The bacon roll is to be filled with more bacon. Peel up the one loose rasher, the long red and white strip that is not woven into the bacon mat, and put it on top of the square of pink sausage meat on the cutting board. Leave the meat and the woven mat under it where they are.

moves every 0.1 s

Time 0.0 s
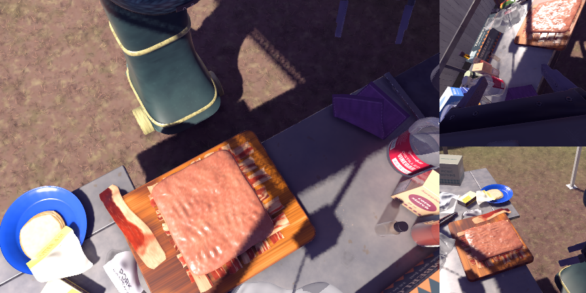C573 R579658358490559420412532535110e526576428

hold
R496501497500499500500
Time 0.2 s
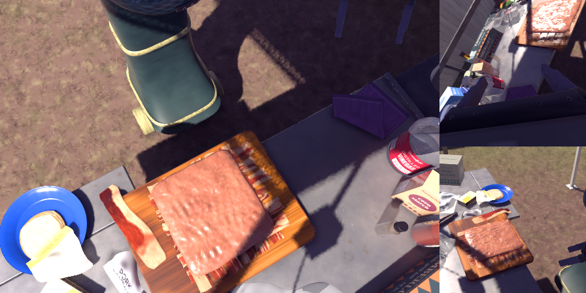C573 R579658358490559420412532535110e526576428

R489503491500498501500
R479506483501496502500
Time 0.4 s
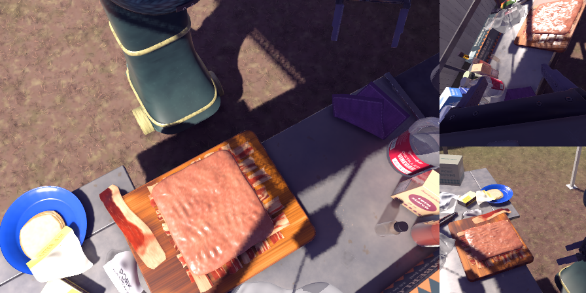C573 R576659356491559420411531533110e526575427

R470509476501494502496
R464510471501492502500
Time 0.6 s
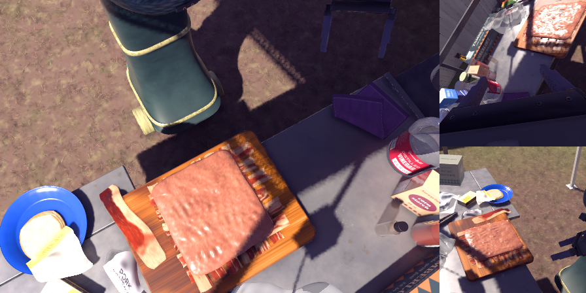C573 R569661350494559420409530529106e523573425

R461511469501492503500
R459512468501492503500
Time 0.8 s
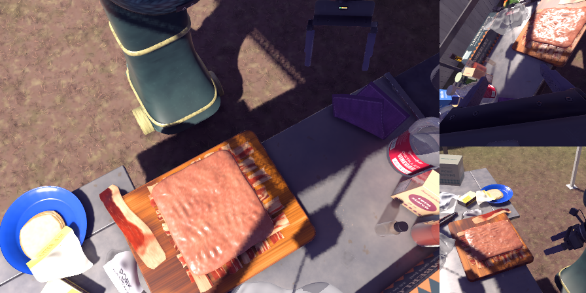C573 R560663343498560420407527523106e521571423

R459513468501491503496
R460513472501492503500e501501496
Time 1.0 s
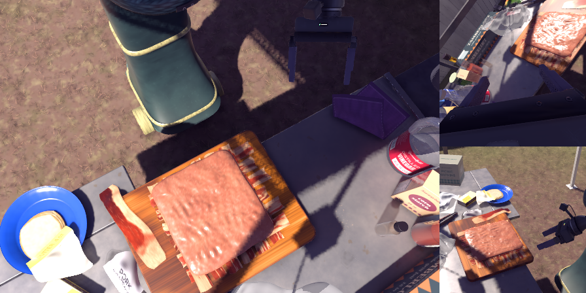C573 R552666336502560420405525517102e520570422

R463512476501493503500e501501490
R466511478501494503500e492495472
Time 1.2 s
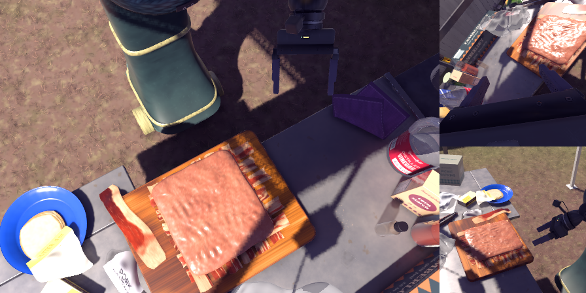C573 R544669331504561421403523512102e521570420

R465511477501493502500
R463512476501492502496
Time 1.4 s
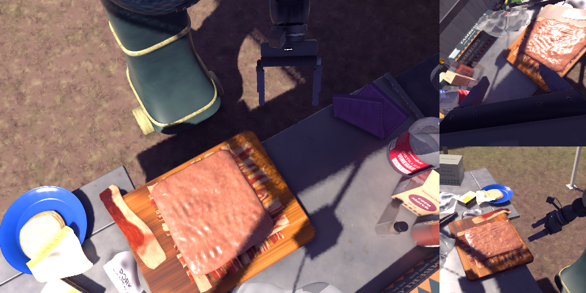C573 R536672326508562422403521507098e517568411

R460514477501492503500
R458515477501491503500
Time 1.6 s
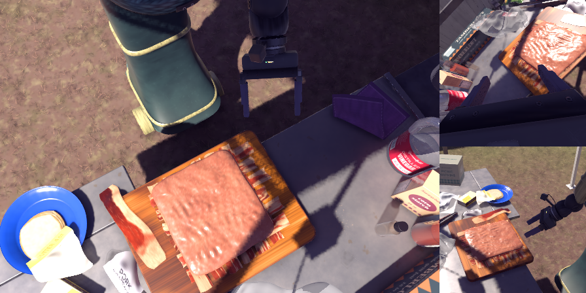C573 R527675321510562422402519502098e513568401

R458515478501491502500
R460514480502492502500
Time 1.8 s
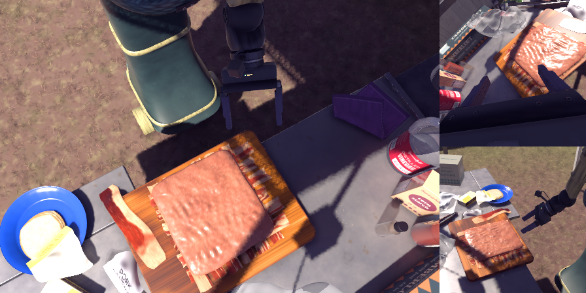C573 R518678316514563424402517496098e508568390

R466513485502493502496e472503459
R473511489501494502500e465501460
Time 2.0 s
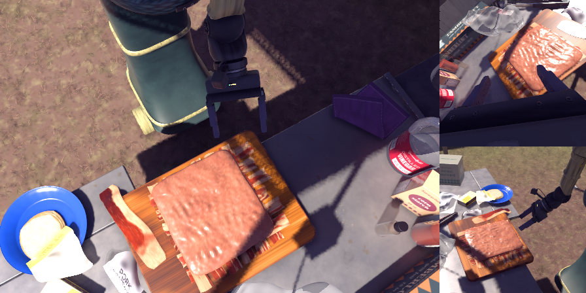C573 R511681313517564425402516491094e502568381

R478508491500496502500e457501461
R480507493500496501500e452501463
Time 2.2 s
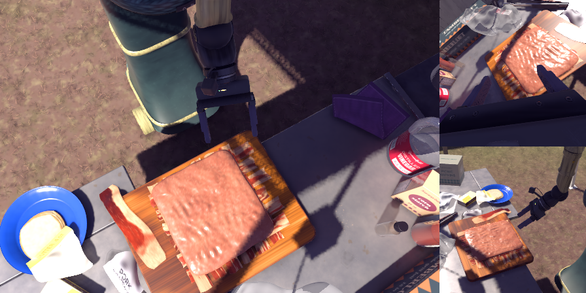C573 R507683311518564426402514488094e493568372

R481507493501496501500e448504466
R481507493501496501500e445507468
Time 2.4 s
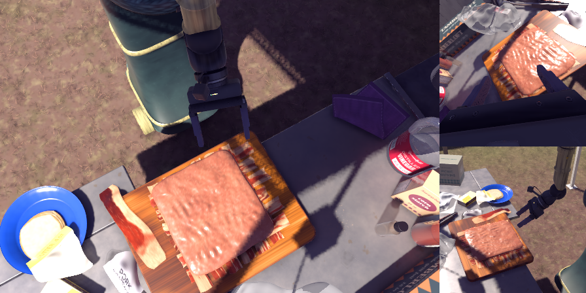C573 R502684309520565427402513486094e482569365

R481507493501497501497e442510470
R480507494501496501500e439513472
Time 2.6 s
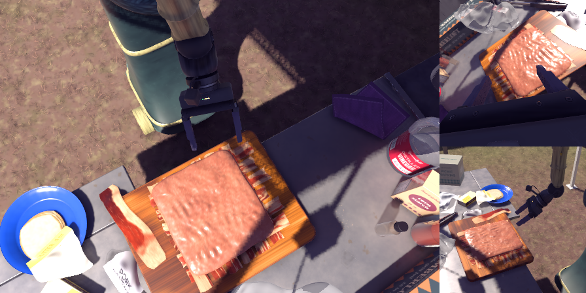C573 R498686308520566427402512483091e470571358

R480507494500496500500e438517476
R480507494500496500500e437520480
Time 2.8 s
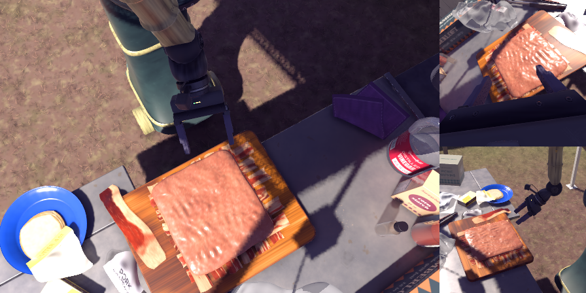C573 R494688307522566428403512481091e457575353

R478509493501496501500e433524484
R475510493501495501500e426530488
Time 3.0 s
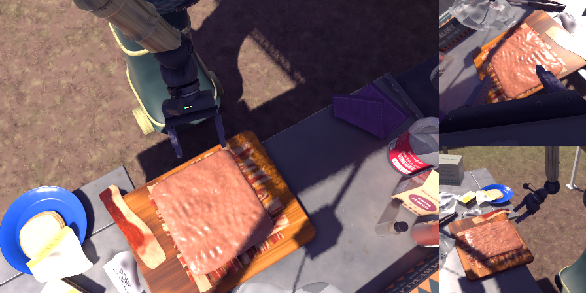C573 R489690305523567429403510478091e443579349

R473510493500495501500e425534495
R471511492500495501497e426537502
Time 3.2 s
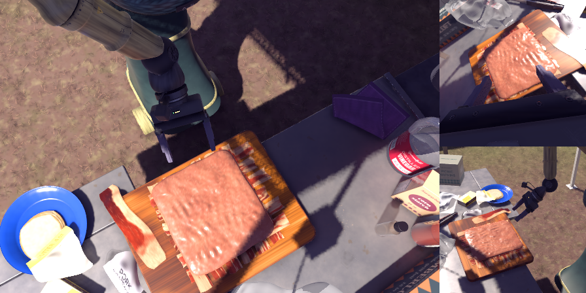C573 R483692303525567430404509474091e427587348

R465514492501493501500e420542512
R459516491501492502496e420544521
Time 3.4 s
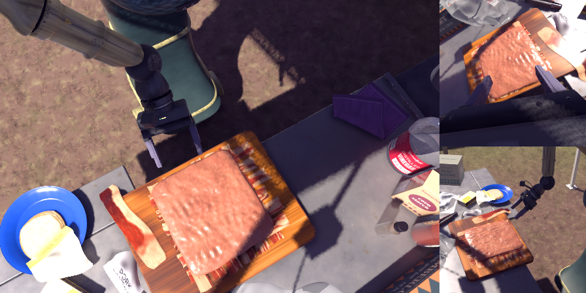C573 R475695301528568432405508470087e410595350

R454517491500492502500e430542528
R453519492500492502500e442535532
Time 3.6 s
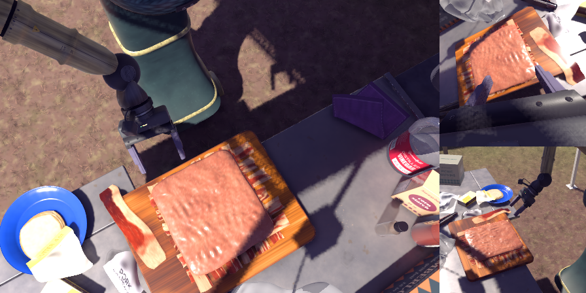C573 R464699299530569434407507464087e395604356

R452520493500491502500e455527532
R451520493501491503496e463521531
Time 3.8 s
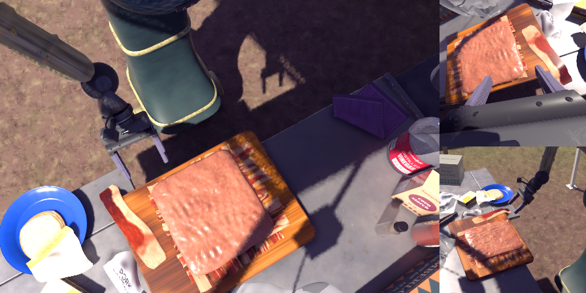C573 R453704298533570436409505458083e385610363

R451521494501492503500e470519528
R452522493501492502500e476519524
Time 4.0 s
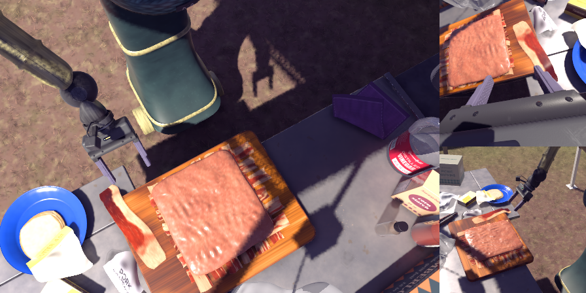C573 R443709296535571439412503453083e378615369

R457525492501493502500e484520515
R464528489500493502500e491519506
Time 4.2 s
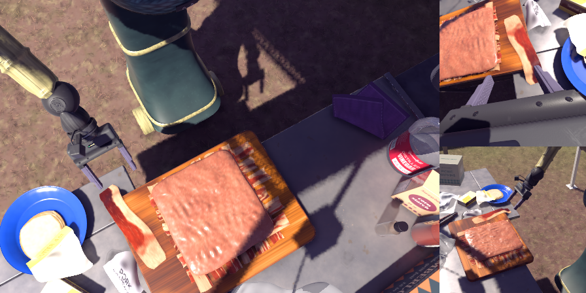C573 R434714294537572442415502448083e374619373

R473532487500494502500e497523496
R481532486501496502500e501524490
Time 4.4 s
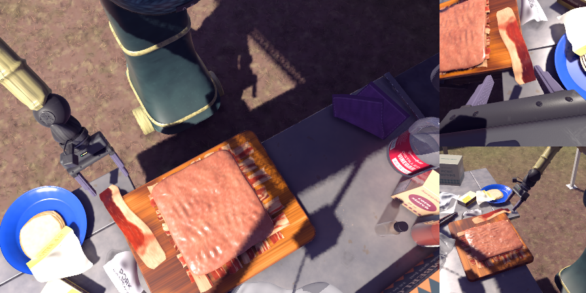C573 R428721291539573444417501444083e373624372

R488526489501497502500
R493518493500498501500
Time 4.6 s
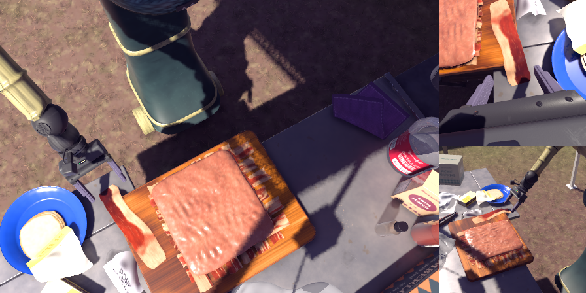C573 R426727289539574445418501442083e374628370

R496510496
hold
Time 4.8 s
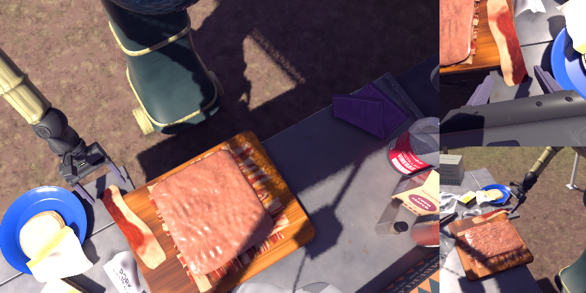C573 R425728289540573445418501442083e374630369

R500500500500500501500
hold
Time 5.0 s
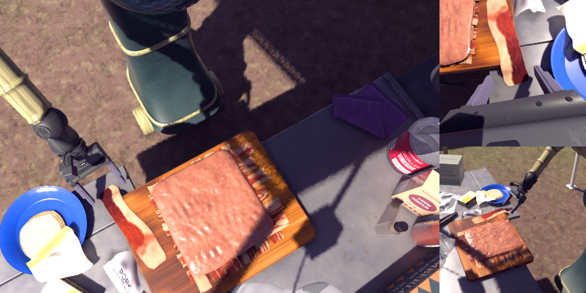C573 R426728289539574445418500442083e375630369

R500499500500500500497
R500501499
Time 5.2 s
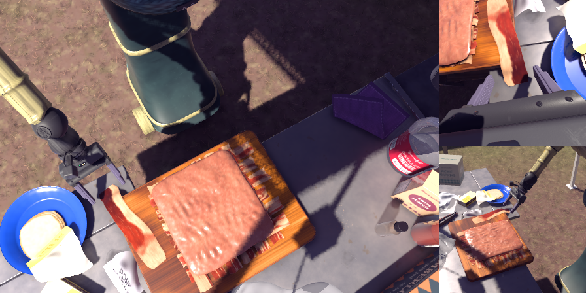C573 R425728288539574445418500442080e375630369

R501503498
R502504497
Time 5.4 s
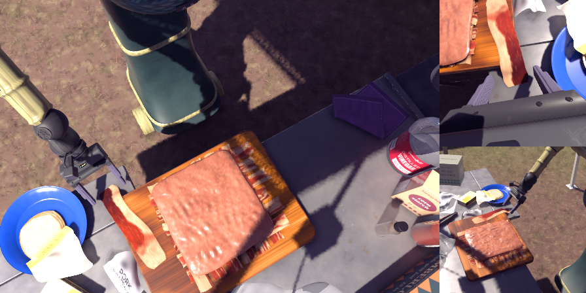C573 R426729288539574445418500442080e375630368

R501504497500500500495
R501504498
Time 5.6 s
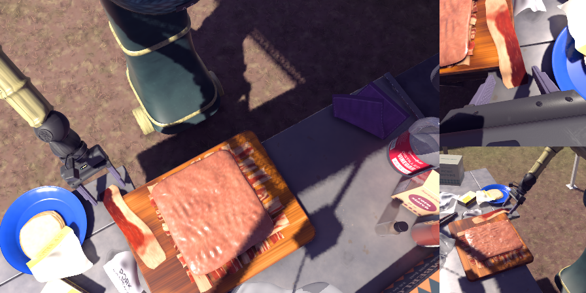C573 R426730287539574445418500442075e375631368

R501505498
R501505498
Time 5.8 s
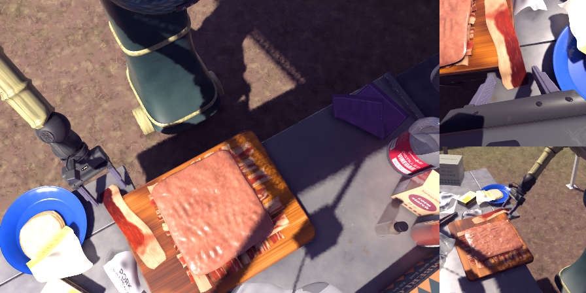C573 R426731287539574445418500442075e375632367

R500505498
R500505499
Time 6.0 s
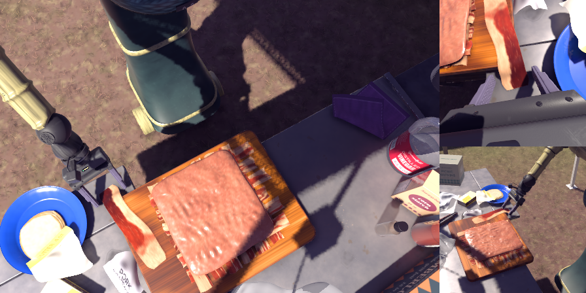C573 R426732287539574445419500442075e376633367

R500500500
hold
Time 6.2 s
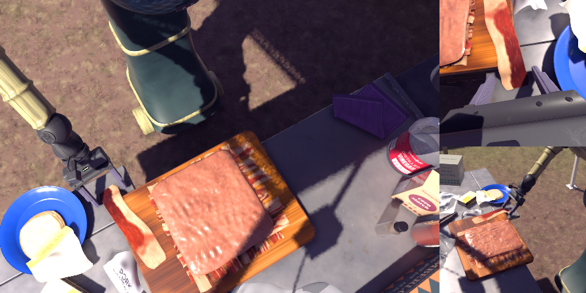C573 R426732287539574445418500442075e375634367

hold
hold
hold
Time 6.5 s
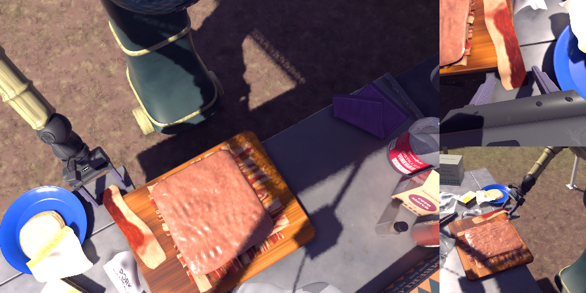C573 R426732287539574445418500442075e376633367

hold
R500500500500500500460
R500500500500500500460
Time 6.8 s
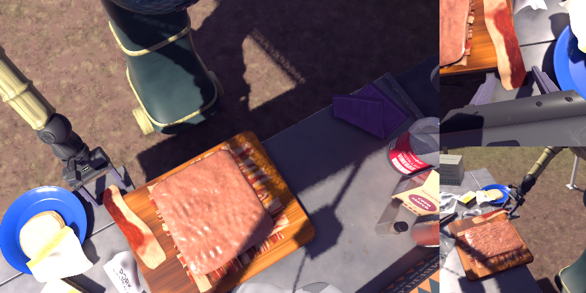C573 R426732287539574445418500442065e376633367

R500500500500500500460
R500499500500500500460
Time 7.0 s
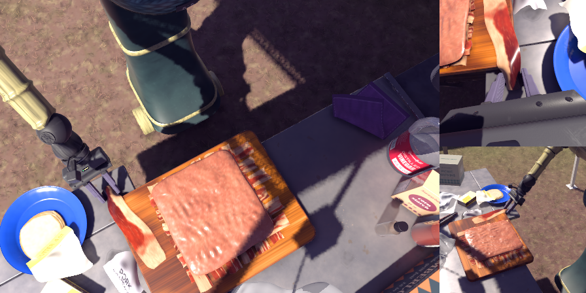C573 R426732286539574445418500442024e375633367

R500499500500500500490
R500500500500500500493
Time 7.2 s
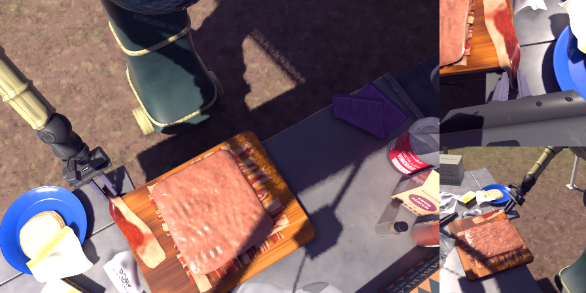C573 R426732286539574445418500442025e375633367

R500500500500500500491
R500500500500499500492
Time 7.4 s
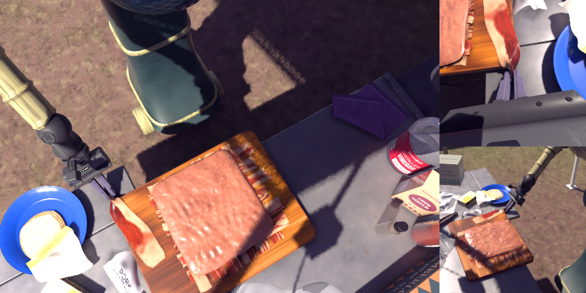C573 R426732286539574445418500442007e375633367

R500499500500499500495
R500499500500500500500
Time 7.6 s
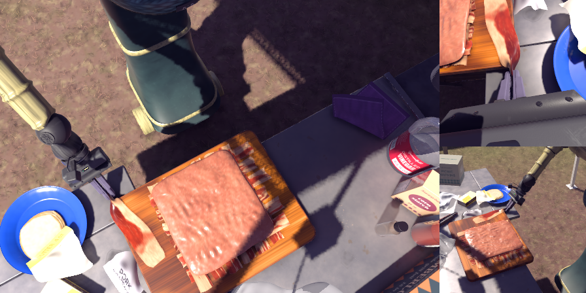C573 R426732286539574445419500442004e376633367

hold
hold
hold
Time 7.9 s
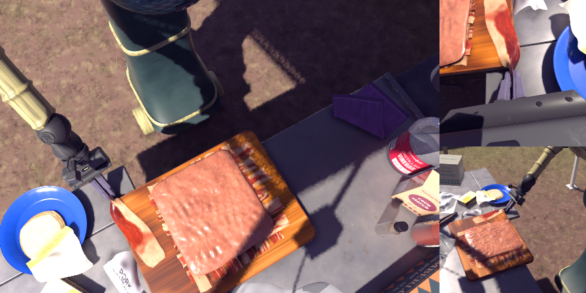C573 R426732286539574445419500442004e376633367

R501493499
R503483497
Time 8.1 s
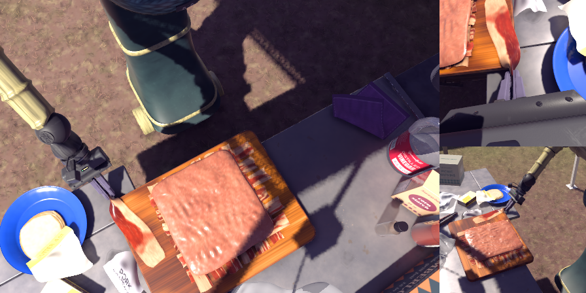C573 R427730286539574445419500442004e376632367

R507473492500501500500
R512467486499501500500
